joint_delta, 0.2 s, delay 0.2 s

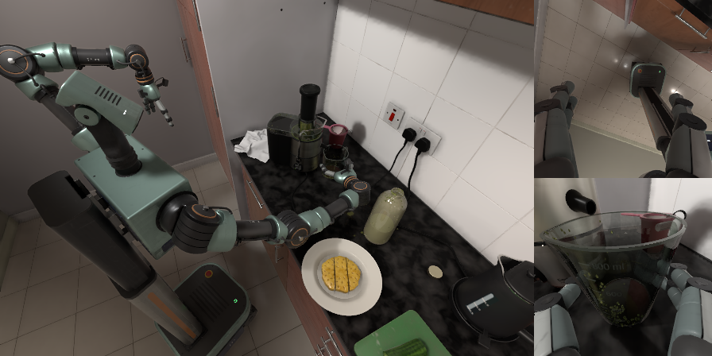R joints 48 21 41 88 -71 6, 748 -265 960, 57 78 -25, 81 -59 0, 92, tips 0 -56 146, 12 54 147, -12 54 147. L joints 19 143 129 -36 77 -67, 314 326 1197, 0 0 -100, 0 -100 0, 126, tips 0 75 145, 12 -74 147, -12 -74 147. Torso joints 676. Camera -54 -614 1770, 49 47 -73, 66 -75 -4

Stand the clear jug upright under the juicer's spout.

R520495465498485479485t500534497i500473499m500473499 L501500500500500500500
